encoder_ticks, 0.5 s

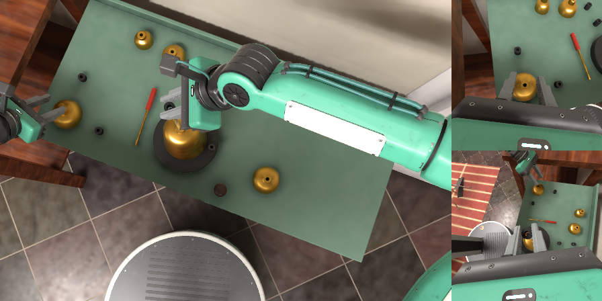R joints 103 33 -108 105 122 -43 -39, 541 14 357, -7 64 -77, 99 10 -1, 19. L joints 75 65 -115 104 44 -17 36, 583 333 94, 54 -36 -76, -56 -83 0, 38. Torso joints 692. Base. Camera 368 -99 1081, 14 1 -99, 9 -100 1
3216,2422,819,3246,3440,1562,1601,19,2898,2791,741,3226,2547,1856,2456,38,692,0,0,2048

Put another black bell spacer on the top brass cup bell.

3206,2421,816,3245,3432,1569,1599,0,2898,2791,742,3227,2547,1856,2456,38,692,0,0,2048
